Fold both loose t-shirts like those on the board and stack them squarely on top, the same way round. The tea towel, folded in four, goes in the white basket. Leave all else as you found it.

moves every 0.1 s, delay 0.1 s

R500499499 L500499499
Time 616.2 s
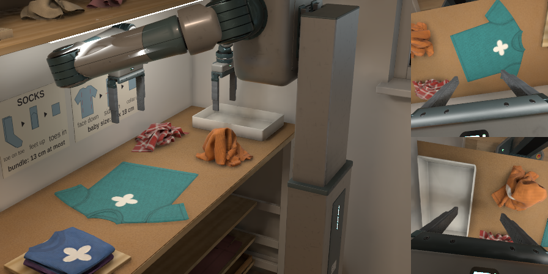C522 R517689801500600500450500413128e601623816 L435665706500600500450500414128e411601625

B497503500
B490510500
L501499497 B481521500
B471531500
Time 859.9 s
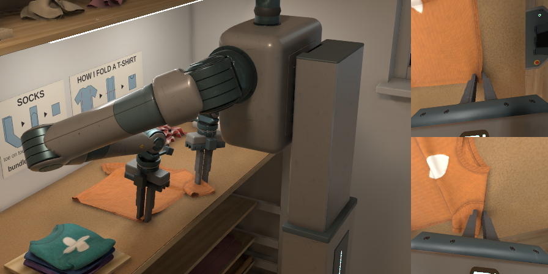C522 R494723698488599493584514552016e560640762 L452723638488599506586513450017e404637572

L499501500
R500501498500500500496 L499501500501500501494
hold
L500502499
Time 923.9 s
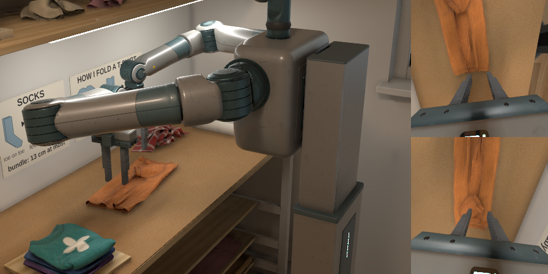C522 R440698718500600500410500543046e504614771 L431699654499600501593501462046e408620573

R496499487 L496499488 B502490500
R497499489 L497499488 B502491500
R497499492 L497500491 B501492500
R498499493 L498499493 B500494500
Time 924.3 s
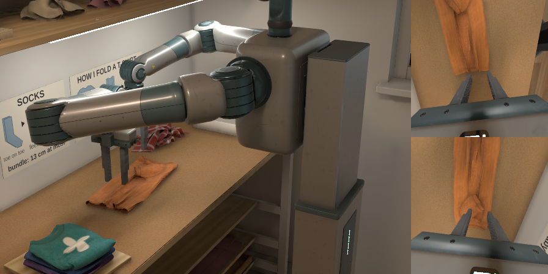C522 R439699718500600500410500543046e503614773 L430699653499600500593501462046e410620572

R499499495 L500499495 B500496500
R500499497
L500499498
hold
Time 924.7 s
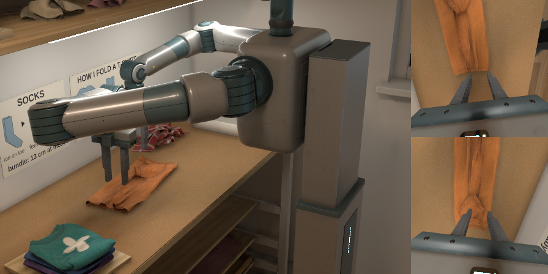C522 R439698718500600500410500543046e502614773 L431699653499600500593501462046e411620571

hold
hold
R501499500
R499499498500504500500 L503499500501496501500
R496499495500507500500 L505499499502492501500
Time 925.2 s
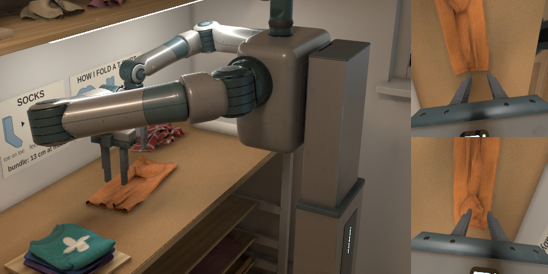C522 R439699718500600500410500543046e502614773 L430699653499600500593501462046e411620571

R494499492500511500500 L507498499504489501500
R492499489500513500500 L508498499504487501500
R491499488500515500500 L509498499505485502500
R490499486500516500500 L509498499505483502500
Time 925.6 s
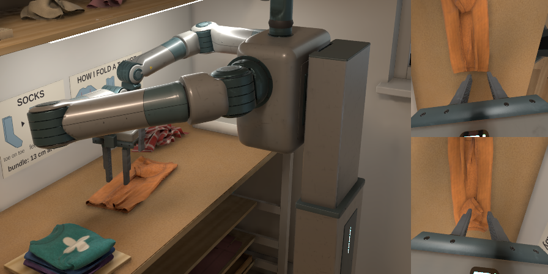C522 R437698715500600500416500554046e499615769 L432699653498600504597503475046e411621569

R489499485500517501500 L509498499505482502500
R488499483500518501500 L509498499506481502500
R487499482500519501500 L508498499506480502500
R487499480500520500500 L509499499506480502500
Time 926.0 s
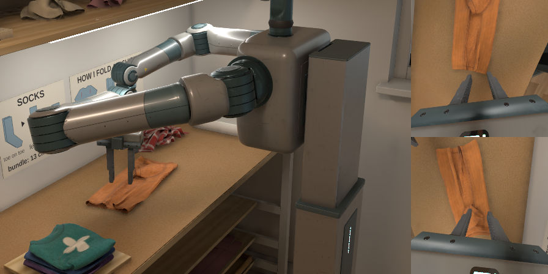C522 R432698710500600500429500570046e495615765 L435699652494599510600507496046e412623566

R487499479500521500500 L508499500506479502500
R486499477500521500500 L506499500507478502500e503507497
R486499476500521500500 L505499501507477502500
R486499475500522500500 L504498501507477502500
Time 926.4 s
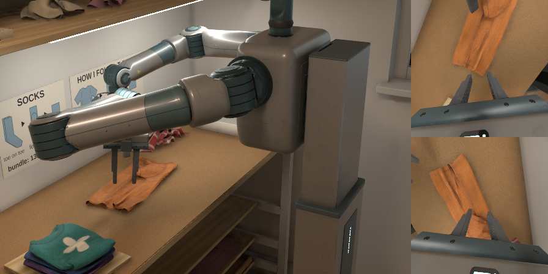C522 R427698702500600500448500585046e489616757 L437699652488598515597508522046e413626564

R486499474501522500500 L503499502507477502500
R486500474502523500500 L502500502508478501500
R485502473504523500500 L501502502508478500500
R486504472504523499500 L501504502508478499500
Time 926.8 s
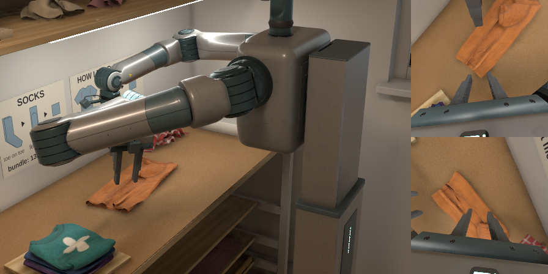C522 R423699695501600501469500595046e485617750 L437699653483597519589507545046e414629563

R487506470504522499500 L501505502508478499500
R487507471504521499503 L501508502508479499503e505515496
R488509471504520499500 L500509502508480500500e505514496
R488510471504520499500 L500510502508481500500
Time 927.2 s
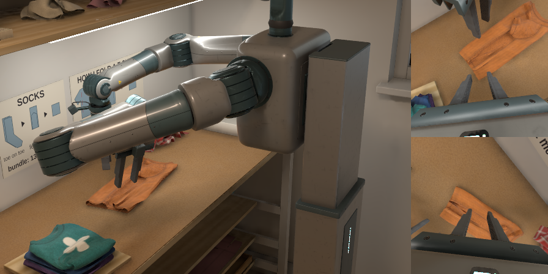C522 R417701683504600505498495600049e476619734 L437701653478595523572500569049e416635561

R490510471504519499500 L500510501507481500500
R490510472504518499500 L501510501507482499500
R491509473504516500500 L501510501506484499500
R491509475503515500500 L501510501506485499500
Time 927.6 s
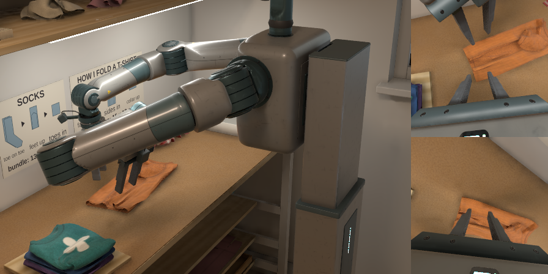C522 R413705673508599509520490597049e472622719 L437705653473593526555493583049e418641560

R493509477503514500500 L501509501505487500500
R494507481502512500500 L501508501505488500500
R496504487501508500500
hold
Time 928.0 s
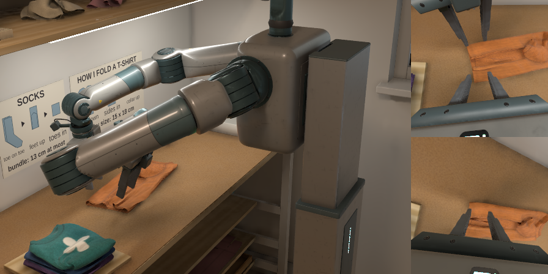C522 R410708666510599511535486593049e470624708 L437708654470591527542487590049e420646560

hold
hold
R502499501
hold
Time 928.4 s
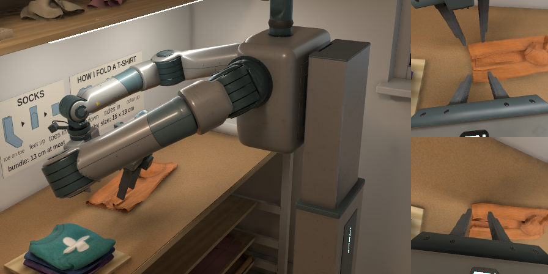C522 R409708665510599511537486592049e470624707 L437708654469591527540486591049e420646560

hold
L502499501
hold
hold
L501499501
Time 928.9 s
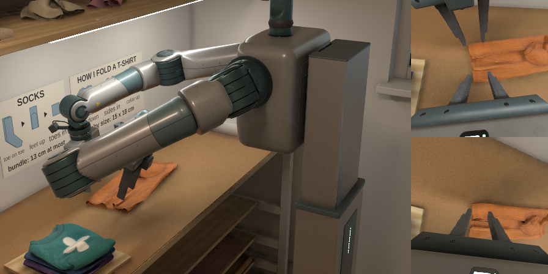C522 R410708665510599511537486592049e470624707 L437708654469591527540486591049e420647560

hold
hold
R501506500 L502505500
R501512500 L502512500
R502520500 L503519499e503506497
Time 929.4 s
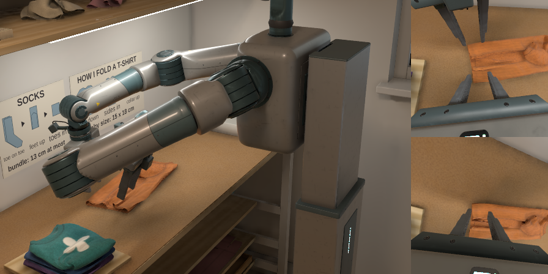C522 R409710665510599511537486592049e471626707 L437710654469591527540486591049e421648560

R502523500501500500500 L502521499500499500500e504508498
R502523501 L502521500
R502520501 L502519500
R501512500 L502512500
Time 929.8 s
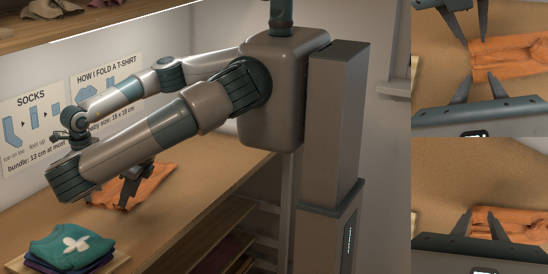C522 R410718665510599511537486592049e471630704 L437717654469591527539486591049e422651560

L502505500
hold
hold
R502499501
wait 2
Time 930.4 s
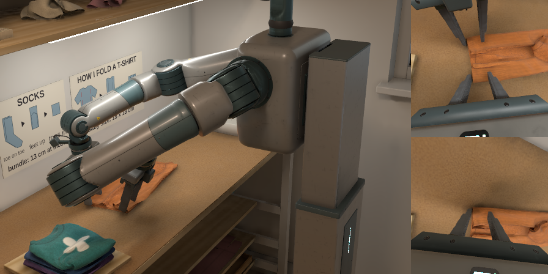C522 R409720665510599511537486592049e471631704 L437719654469591527539486591049e423652560

R502500501 L501500500
R502501501 L500501501
R502502501 L500503501
R502503501 L500503502
R502503501 L500503501
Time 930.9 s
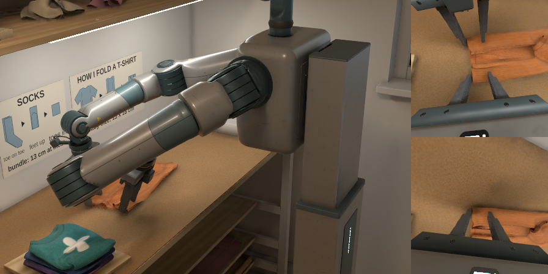C522 R410721665510599511537486592049e471632704 L437720654469591527539486591049e423652560

R502503501 L500502501
R502502501 L500503501
R502502500 L500503501
R502503500 L500503502
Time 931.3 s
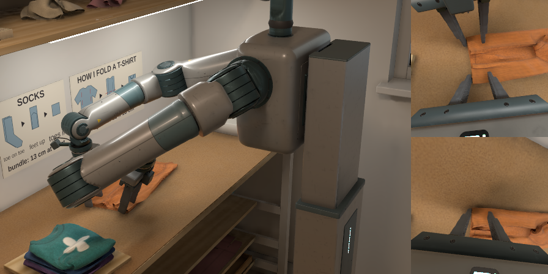C522 R410722665510599511537486592049e472633703 L437721654469591527540486591049e423653560

R502503501500500500496 L500503502500500500497
hold
hold
L500502502
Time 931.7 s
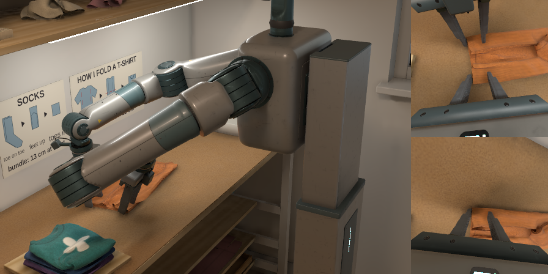C522 R410722665510599511537486592049e472633704 L436721654469591526539488591046e423653560

hold
R502502501
R502502501500500499497 L501502502501500500495
hold
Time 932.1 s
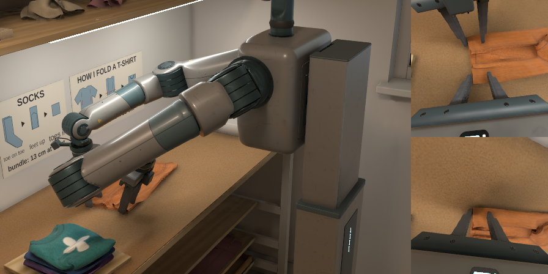C522 R410722665510599511537486592042e472633703 L436721654469591526539488591042e423653560

R502502501500500499496 L501501503501501500496
hold
R502502502501500500496 L501501504502501499495
hold
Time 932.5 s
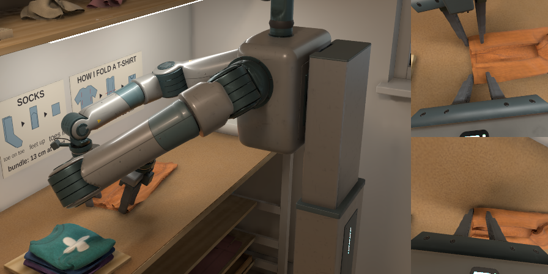C522 R410722665510599511537486592034e472633703 L436722654469591526540488591035e423653560

R502502502501500500496 L501501503501500500496
L501502503501500500500
R502501502500500500496 L501502502501500500496
R502502502
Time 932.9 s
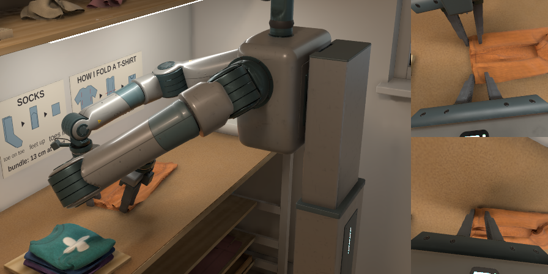C522 R410722665510599511537486592027e472633703 L436722654469591526540488591028e423653560

R502502502500500500496 L501501502501500500495
hold
R502501501501500499496 L500501502501500500496
hold
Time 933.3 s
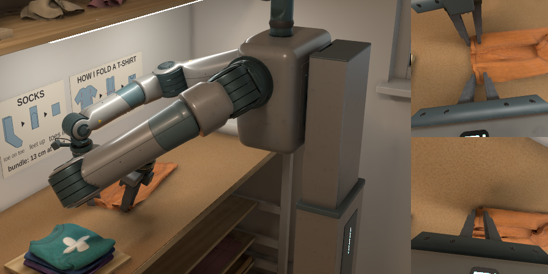C522 R410723665510599511537486592020e472633704 L436722654469591526540487591020e423653560

R502502501500500500495 L500502502501500500496
R502502501500500500500
R502502501500500500496 L501501502501500500496
hold
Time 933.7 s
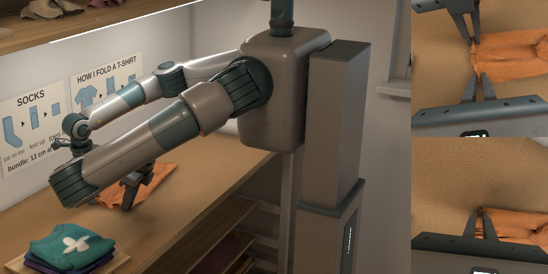C522 R410723665510599511537486592013e472633703 L436722655469591527540487591013e423653560

R501502500500500500494 L500501502501500500494
R501502500499500500494 L500502502500500500494
L500501501500500500500
hold
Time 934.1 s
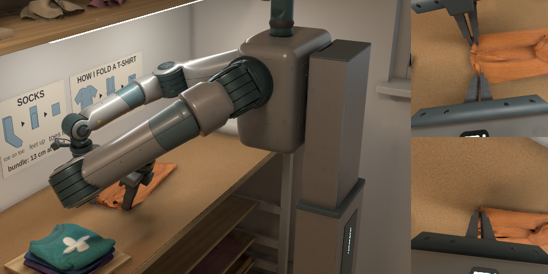C522 R410723665510599511537486592008e472633703 L436722655469591527540487591006e423653560

L501502501
R501502500500500500500
hold
L500503501
hold
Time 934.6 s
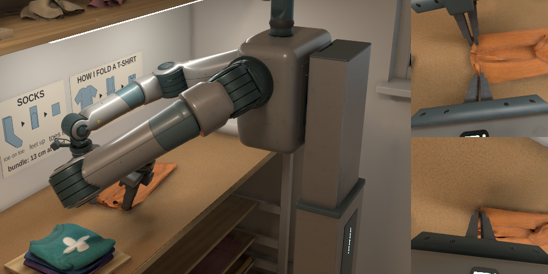C522 R410723665511599512537485592008e472633702 L436722655469591527540486591006e423653560

L500502500
hold
L500503500500500500490
hold
hold
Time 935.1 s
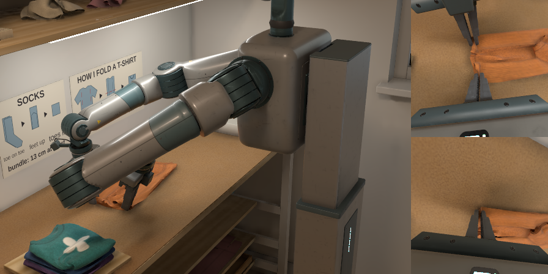C522 R410723665511599512537485592008e472633702 L436722655469591528540486591004e423653559

hold
hold
hold
hold
L500502500
hold
L500503500
hold
hold
hold
hold
L501502500
hold
L500503500
hold
hold
hold
hold
hold
R501503500
hold
R501502500 L501502500
hold
L500503500
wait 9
L501502500
hold
L500503500
hold
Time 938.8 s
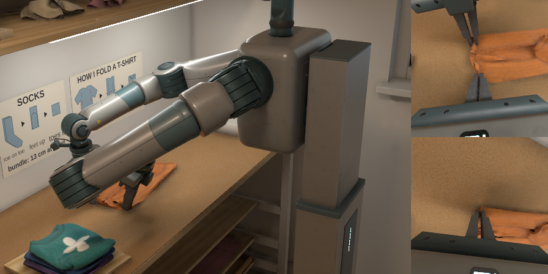C522 R410723665511599512537485592007e472633702 L436722655469591528540486591004e423653559

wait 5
R501503500
R502500500 L501500501
R502494502498500501500 L502494502499500500500
R503487504 L502488504498500501500
R504481506497500502500 L504482505497499501500
R505477507 L505478507497499501500
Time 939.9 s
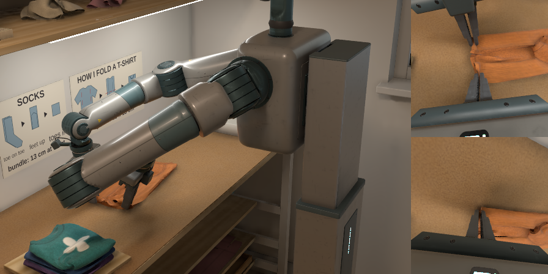C522 R410721666510599510537487592006e472631707 L436720656469591527540487591004e422653562

R506476508497500501500 L506477508497499501500
R506475509497500501500 L506476509497500501500
R506474511496500501500 L506476510497500501500e491491526
R507475513497501501500 L506476512497499501500e491491530
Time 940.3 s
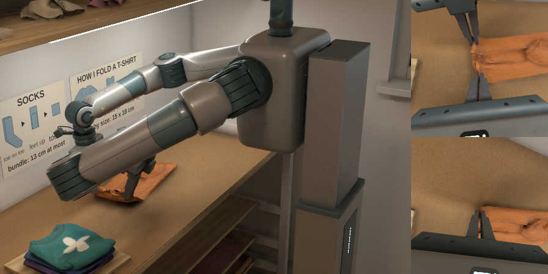C522 R411714668508599508537490592006e472628714 L438713658468592524539490591004e420652567

R508475514496501501500 L507476515497499502500e490491533
R509475516497500501500 L508476516497499502500
R510474519496500501500 L509475518496499502500e491489540
R510473521496500501500 L511473521e489478545
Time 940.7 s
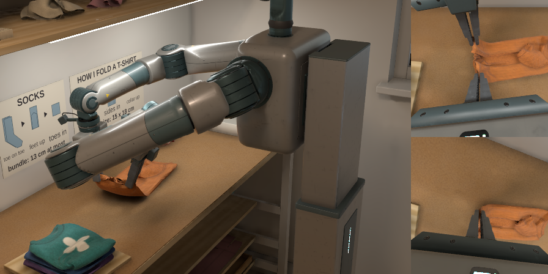C522 R414704674507600503538494592006e474622727 L440704663466592520539494592004e416648581

R512473524496500501500 L512473524496499501500e486465551
R513474527496500502500 L513473527496499501500e486454555
R514475529496500502500 L513475529495499501500e489449557
R514479530496500501500 L514479530496499502500e494449557
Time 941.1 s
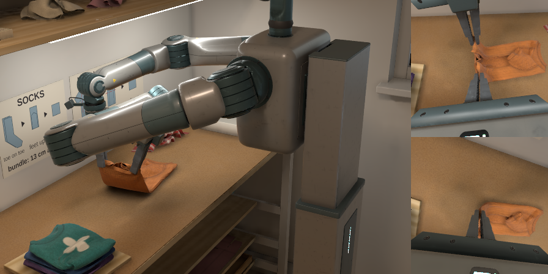C522 R417696682505600499538499593006e479617740 L443695671465592516538499593004e412635600

R514484531496500501500 L514484531496499502500e498449555
R515490531496500501500 L514489531496499502500e504457554
R516495533496500502500 L514494533495499501500e509472552
R516498534496500502500 L516497534495499501500e513481551
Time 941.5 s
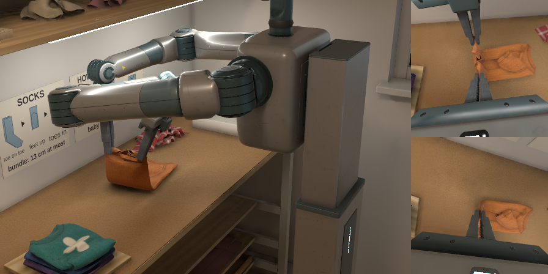C522 R422690693503600494538504593006e486615753 L447690682462592511537504593004e413620619

R516499536495500502500 L517499536496499502500e516482551
R516499536495500501500 L517499536496499502500e518484549
R517499536495500501500 L516499536496500502500e520490546
R517500535495500501500 L516500535496499502500e520496542
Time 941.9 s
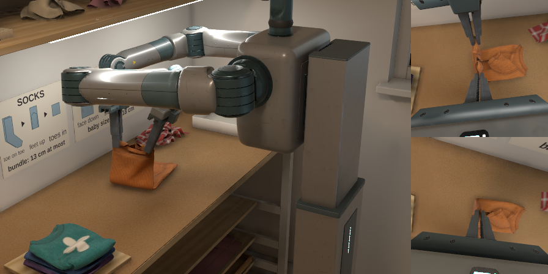C522 R427690705501599488537510592006e495616765 L453690694461592505535510593004e419614637

R515501534495501502500 L515501533496499502500e523488543
R515503532495501502500 L515503533496499502500e525483543
R515508531495500502500 L514507532495499502500
R515512530495500502500 L514511530495499502500
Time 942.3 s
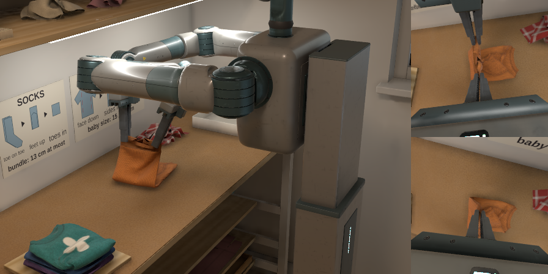C522 R432691717498598483538517591006e506619775 L457691706458591500534516593004e427610652

R513517529495500502500 L514516528496499502500
R512519527496500502500 L513519527496500502500
R512521525496500502500 L512521525496500502500
R511520523496500502500 L511520523496500502500
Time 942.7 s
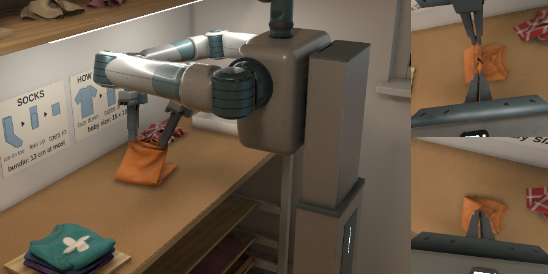C522 R436697727496597477537523590006e515624782 L462697716456590493532522592004e436614663

R510520521495500502500 L510520521496499502500
R509519519495500502500 L509519519496499503500
R508519518495501502500 L508519518496499503500
R507519516495501502500 L508519516496499503500
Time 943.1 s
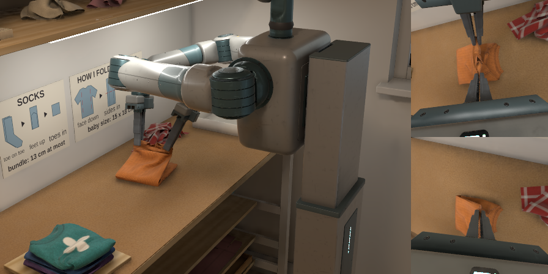C522 R439704734494596471537529588006e523630786 L465704724454588488531528591004e445620671

R507520515495500502500e516514504 L507519514496499502500
R506519513495500503500e513512503 L506519512496499502500
R506519512496500502500 L505518512496500502500
R505518510496500502500 L505518510496500502500e522521511
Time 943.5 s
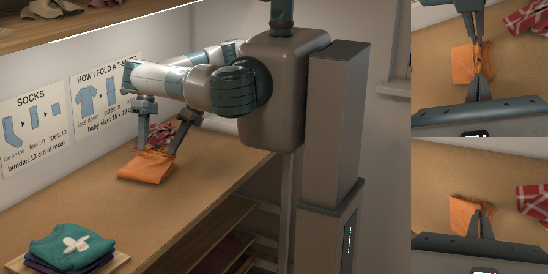C522 R441711740491593465536536586006e528634787 L467711729452586482529534590004e453625677

R504517508497500502500 L504516509497500502500e521522510
R503512506497500502500 L503513506498499501500
R502507503
hold
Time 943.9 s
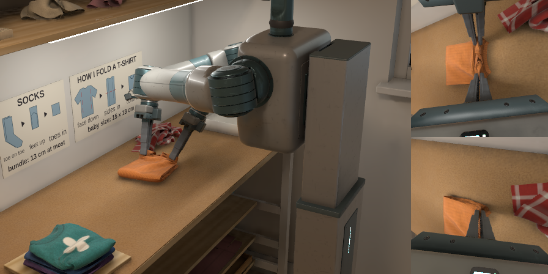C522 R443717743490592461535540585006e531637788 L469716733451584479527538588004e459630680

hold
hold
L500499499
hold
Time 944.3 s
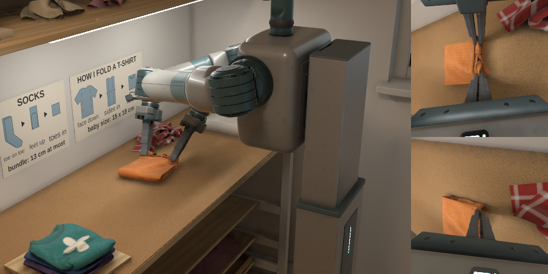C522 R443717743489591461535540585006e531637788 L469717733451584479527538588004e459630679

hold
L500499498
hold
hold
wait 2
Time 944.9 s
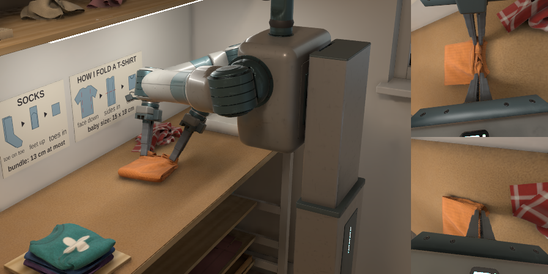C522 R443717743489591461535540585006e531637788 L468717733451584479527538588004e459630679

hold
hold
R500499498
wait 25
R501498501501500499500 L502499501
R502497504503500499500 L503499503501501500500
R503496506504500498500 L505498505502501500500
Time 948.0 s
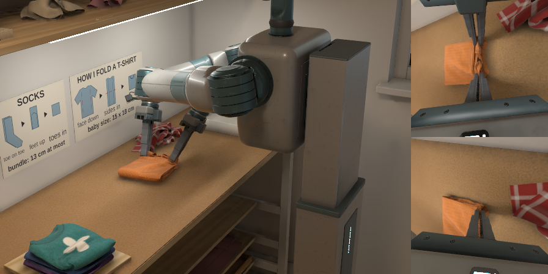C522 R443717744490592462536539585006e531637788 L469717733451585479527538588004e459630680

R503497506 L505498505503501499500
R502497503502500499500
R502499501
hold
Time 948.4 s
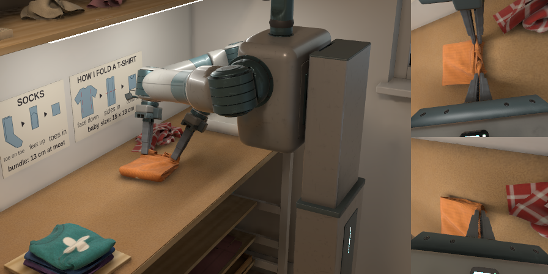C522 R443716745491593465536536586006e531636788 L470717735451585481529536589004e460630680

R501499499
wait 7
R500499499501500500504 L501499498500500500510
L501499498500500500506
R500499499500500500497 L500499498500500500495
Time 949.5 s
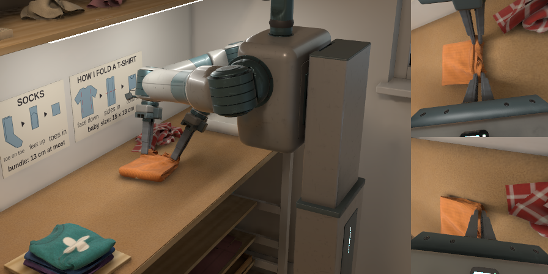C522 R443716746491593465536536586010e531636788 L470717735451585482529535589014e459630680

hold
R501499499
R501499499500500500503
R501499498500500500512 L501498499501500501510
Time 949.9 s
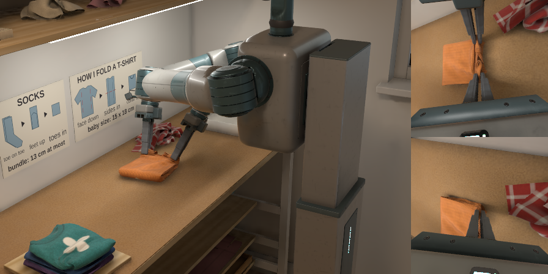C522 R443716746491593465536536586007e531636788 L470717735452585481529536589008e459630680

hold
hold
L500499498500500500500
R500499499501500500510 L500499498500500500510
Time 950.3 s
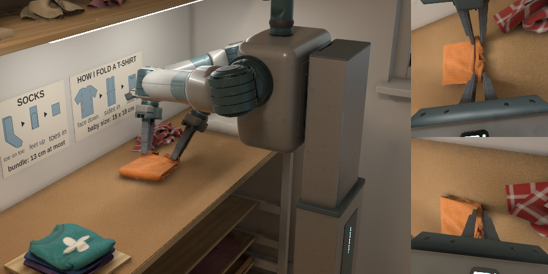C522 R443716746491593465536536586018e531636788 L470716735451585482528535589018e459630680

hold
hold
hold
hold
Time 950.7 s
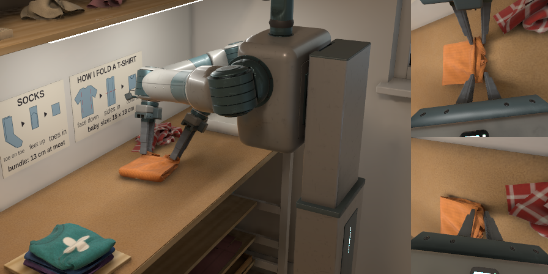C522 R443716746491593465536535586028e530635788 L470716735451585482528535589028e459630680

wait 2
R503493504502500499500 L503494504502501498500
R505487509505500498500 L505488509505501497500
R504480509507500497500 L505480509507501496500
R502475504508500496500 L503475504508501496500
R498470494508500496500 L498470494508502496500
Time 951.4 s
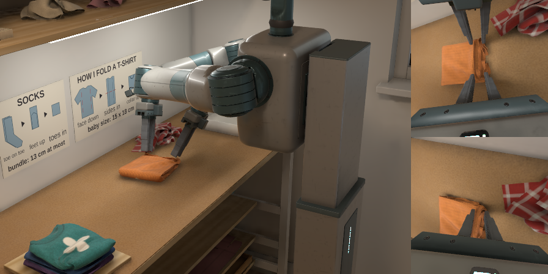C522 R444712748493595470537530588028e530631789 L471712737453588487530530591028e456627678

R494467487508500496500 L494467487508502496500
R492472482509500496500 L491472481509502496500
R491479478509499496504 L490480479509502496504
R490489476511499496500 L490490476510502496500
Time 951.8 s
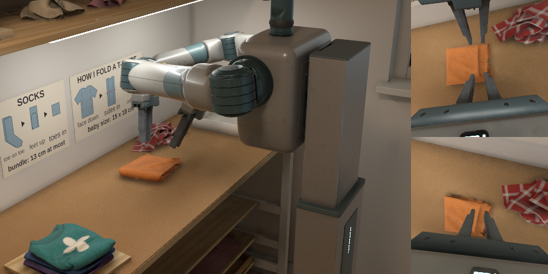C522 R442703745498598480538520590028e522624786 L469703734457590497534519592030e444620670

R490495474511499495505 L489496475511502496504
R489499472512500495500 L489500472511502495500
R488500470512500495504 L489501470511502495503
R488501468512500495500 L489502467511502495500
